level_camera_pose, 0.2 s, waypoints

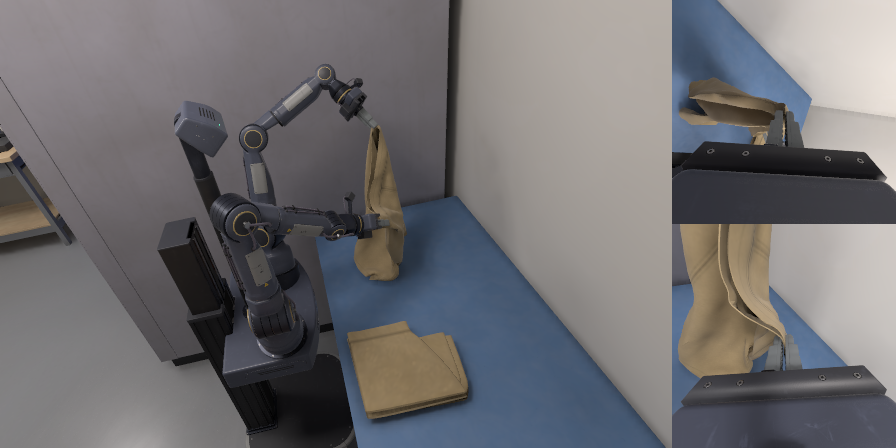R 50 756 1018, 71 46 54, 71 -49 -51, 4. L 50 504 1225, 61 66 -43, 37 -72 -58, 4. Base. Camera 1049, -8 58 81, 99 14 0
R512689504571546554571451449004 L513626556561566457537428442004 B500500500

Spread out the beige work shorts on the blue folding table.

R521667493574554540567433467006 L516625563574563478555423466005 B500499500
